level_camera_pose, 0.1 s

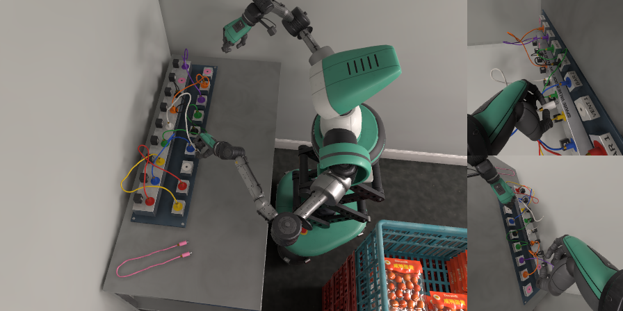R -22 1030 1109, -13 97 22, -86 0 -51, 11, tips 17 28 106, 17 66 108, 7 44 74, -10 40 66, -21 39 59. L -183 1269 790, -80 59 -10, 14 3 -99, 2, tips 18 -34 106, 18 -58 108, 7 -46 62, -10 -43 55, -22 -42 50. Base. Camera 1412, -2 86 52, 100 2 0
R494757527487597522414500449011t500500500i500500500m500500500r500500500l500500500 L454817448420559490514503401002t500500500i500500500m500500500r500500500l500500500 B500500500

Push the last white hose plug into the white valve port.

R494758527487597522414500449011m500500499l499500500 L446824444413549490514504401000t502482489i504518488r500500501l501500501
